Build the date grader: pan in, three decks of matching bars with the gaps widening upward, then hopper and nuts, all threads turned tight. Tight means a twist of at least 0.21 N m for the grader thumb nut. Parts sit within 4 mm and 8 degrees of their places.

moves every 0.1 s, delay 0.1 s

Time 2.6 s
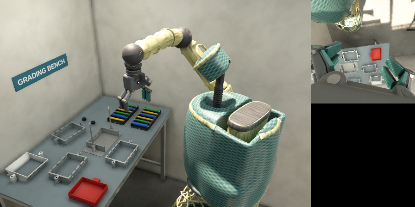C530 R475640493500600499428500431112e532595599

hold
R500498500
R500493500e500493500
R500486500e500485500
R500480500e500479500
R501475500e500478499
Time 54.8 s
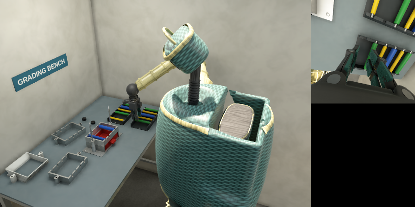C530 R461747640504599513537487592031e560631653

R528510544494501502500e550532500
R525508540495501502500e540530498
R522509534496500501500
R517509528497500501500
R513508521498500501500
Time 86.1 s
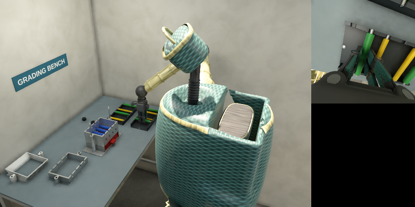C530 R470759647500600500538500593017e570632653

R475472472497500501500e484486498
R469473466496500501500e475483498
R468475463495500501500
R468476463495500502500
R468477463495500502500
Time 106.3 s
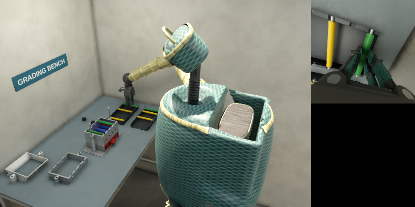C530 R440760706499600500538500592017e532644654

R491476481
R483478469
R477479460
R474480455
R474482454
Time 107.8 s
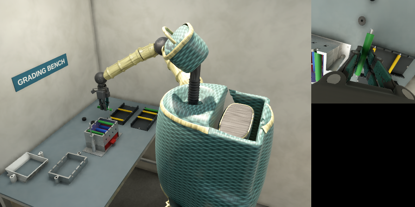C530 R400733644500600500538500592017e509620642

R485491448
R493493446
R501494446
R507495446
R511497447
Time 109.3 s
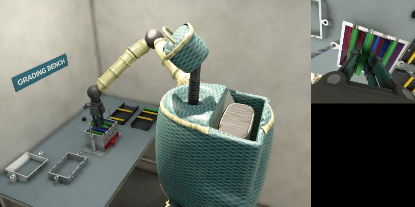C530 R403731588500600499538501593017e495604628

hold
R500500500
R501500501
hold
R500500500
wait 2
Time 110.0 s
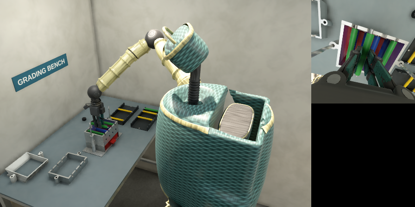C530 R404731589500600499538501593017e495605629

R500506499
R500512499
R500515499e492504497
R500514500
R500512500
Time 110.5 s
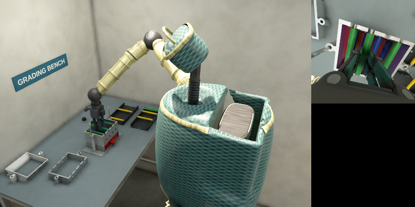C530 R404736588500600499538501592017e493606628

R500510500
hold
hold
hold
R501501499500500500510
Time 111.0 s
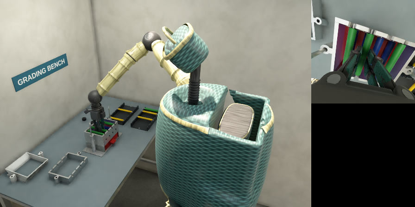C530 R403740588499600499538501593017e491608628

R500500499500500500504
hold
hold
hold
R500499500
R500496500
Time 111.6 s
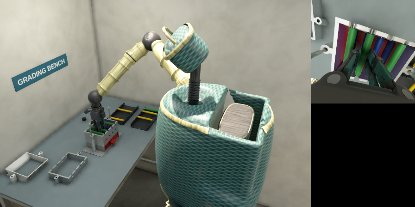C530 R403740588499600499538501593021e491608628

R500490500
R501484500
R501481500
R504483503
R510488508
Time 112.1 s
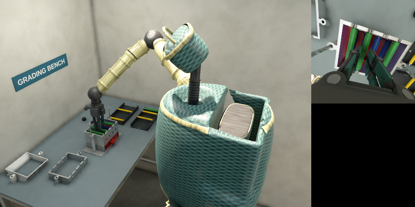C530 R404733589499600499538501593021e494605628

R517492514500500500506
R523494519
R528497523
R531498527
R534502532
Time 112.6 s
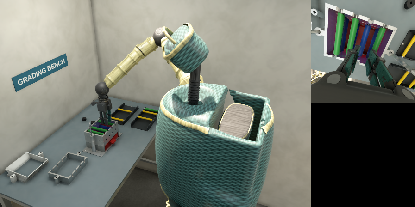C530 R415730598499600499538501593027e507603633

R536503536
R537506538
R536507539
R534510540
R532511541
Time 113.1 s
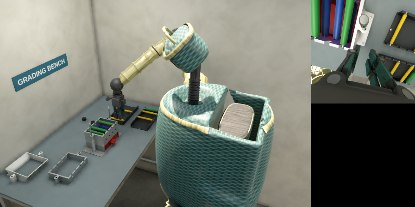C530 R435732618499600499538501593027e531607643

R531512542
R531513542
R531514542
R530514542
R529514543
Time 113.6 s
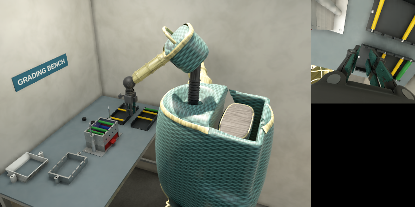C530 R452739641499600499538501593027e553617649

R529514542
R530513541
R530512541
R528510539
R526509536
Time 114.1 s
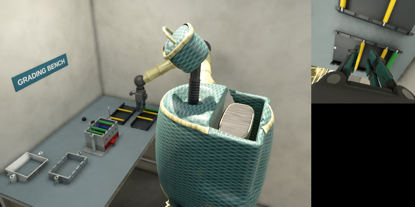C530 R467746662499600499538501593027e572628651

R524509532
R522508529
R520507525
R518507522
R515507519
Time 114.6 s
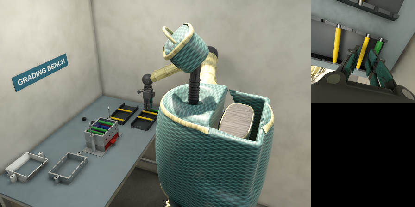C530 R481751680499600500538501592027e584638651

R512506515
R509506511
R506506507
R503505503
hold
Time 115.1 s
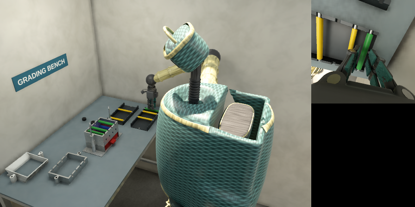C530 R487755687499600500538501592027e588642651

hold
hold
hold
hold
R499498496
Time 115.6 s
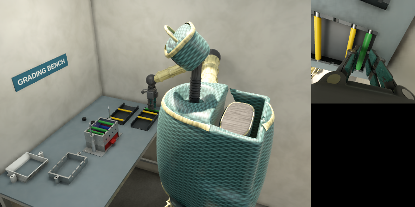C530 R487755688499600500538500592027e588642651

R499497495
hold
hold
hold
hold
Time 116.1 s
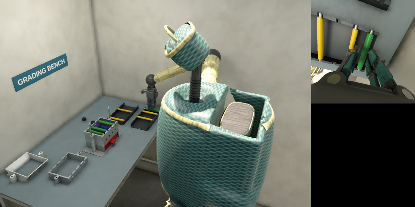C530 R487755687499600500538500592027e588642651

R501507500
R502514502
R502515502
R501512501
R501508500500500500500
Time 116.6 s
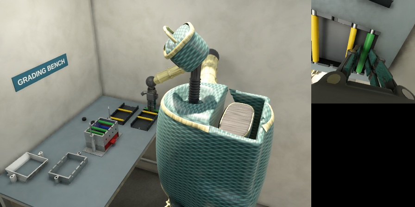C530 R487759687500600500538500593027e586642651

R501505500500500500485
R500503500
R500502500
hold
hold
R499493498500500500494
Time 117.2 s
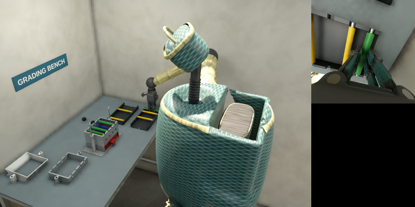C530 R487761687500600500538500592017e585642652

R499485498
R497479495
R495480491
R489483482
R483485473
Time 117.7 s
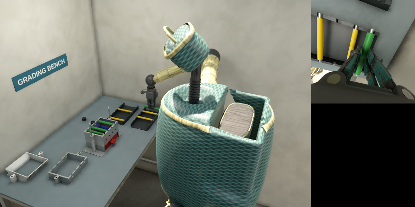C530 R486754686500600500538500592017e588642651

R478486464
R475486457
R473486453
R472486451
R472486450
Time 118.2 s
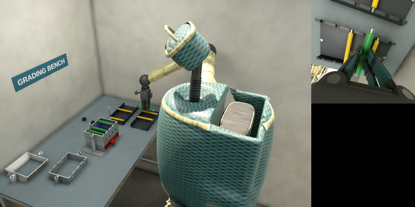C530 R475748668500600501538499592017e578631651

R474487451
R476487451
R479487452
R480486454e482489498
R481485456e478487496
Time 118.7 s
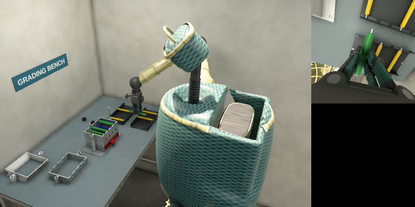C530 R460740641500600501538499593017e562619650

R481485458
R478485456
R471484455
R465484458
R460487463
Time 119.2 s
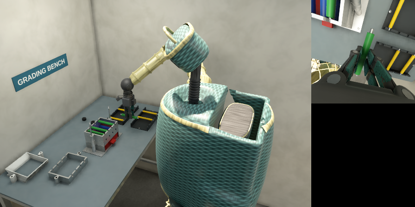C530 R450733620500600500538500593017e545609646

R456491470
R454495478
R454498482
R457499485
R462499487
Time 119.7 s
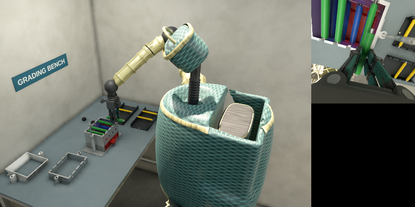C530 R425728602501600500538500593017e518603638

R469501492
R475504495
R481505497
R487505497
R494503498
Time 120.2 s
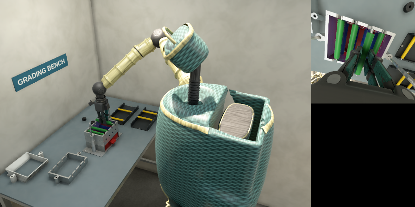C530 R409730597500600499538500593017e503605633

hold
R501500500500500501500
hold
hold
hold
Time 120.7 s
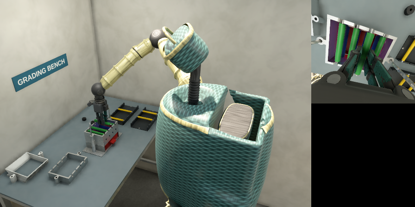C530 R407731597499600499538501593017e502605632

hold
R500500501
R501500502
R501500502
hold
R500500500
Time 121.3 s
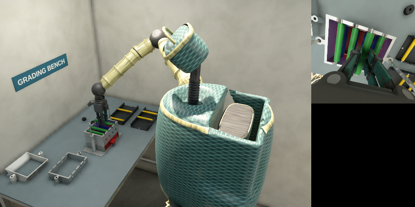C530 R408731597499600499538501593017e502606633

hold
hold
R500504499
R500510499
R500514500
R500514500
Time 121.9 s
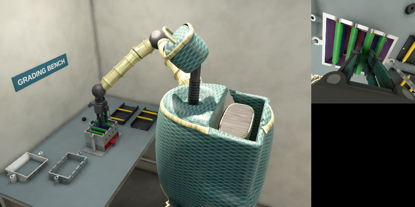C530 R408734598499600500538501593017e501607633

R500512499500500500500
R500510499
R500507499
hold
hold
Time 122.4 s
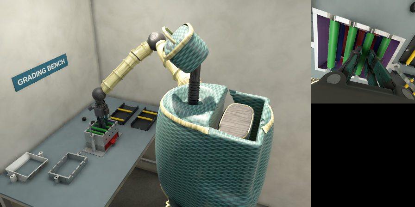C530 R408739598500600499538501593017e499609633

R500500500500500500510
R500500500500500500504
hold
R500499499
hold
R500498499
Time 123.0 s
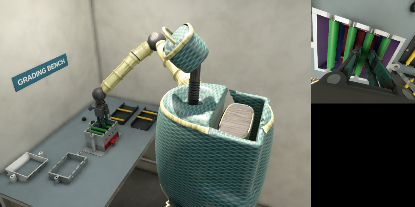C530 R408740598500600499538501593021e499610633

R500494500
R500485500
R501477496500502500500
R504475487500508500500
R506479477500513500500
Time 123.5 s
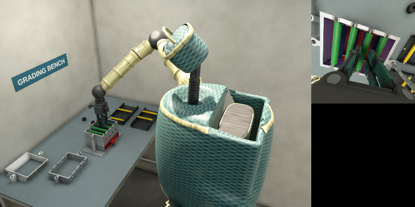C530 R408735598499600499538501593021e501607633

R508487468500516499500
R508494463500518499503
R507498461500518500500
R505500461500518500500
R502502461500518500500
